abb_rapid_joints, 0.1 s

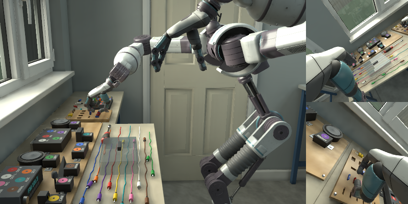R joints 120 30 -105 110 43 -78 90, 746 -13 40, 5 -9 -99, 100 -3 5, 9, tips 24 37 133, 27 79 135, 8 55 93. L joints 102 131 -53 128 112 -63 3, 362 582 369, 0 0 -100, -100 0 0, 119, tips 22 14 152, 30 -130 154, 6 -130 154. Torso joints 387. Base. Camera 445 1503 487, 0 -97 -25, -100 0 0
T_ROB_R: MoveAbsJ [120.1,30.4,-105.5,109.6,42.7,-77.5,90.0], vmax, fine, tool0;
T_ROB_R: g_MoveTo 9.4;
T_ROB_R: Set_thumb [23.9,37.0,133.1];
T_ROB_R: Set_index [26.5,79.1,135.4];
T_ROB_R: Set_middle [8.0,54.5,92.9];
T_ROB_L: MoveAbsJ [101.9,130.9,-52.9,127.6,112.2,-62.8,2.8], vmax, fine, tool0;
T_ROB_L: g_MoveTo 119.0;
T_ROB_L: Set_thumb [21.5,13.6,151.9];
T_ROB_L: Set_index [29.9,-129.7,153.6];
T_ROB_L: Set_middle [5.8,-130.2,154.5];
Set_torso [386.7];
Set_base [0.0,0.0,0.0];

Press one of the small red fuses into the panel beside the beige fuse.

T_ROB_R: MoveAbsJ [119.3,30.2,-106.6,109.2,41.3,-76.6,90.9], vmax, fine, tool0;
T_ROB_R: g_MoveTo 8.8;
T_ROB_R: Set_thumb [24.6,37.5,133.8];
T_ROB_R: Set_index [26.5,78.9,135.4];
T_ROB_R: Set_middle [8.0,55.2,92.2];
T_ROB_L: MoveAbsJ [101.9,131.0,-53.1,127.6,112.2,-62.7,2.8], vmax, fine, tool0;
Set_torso [387.8];
Set_base [0.0,-0.1,0.0];
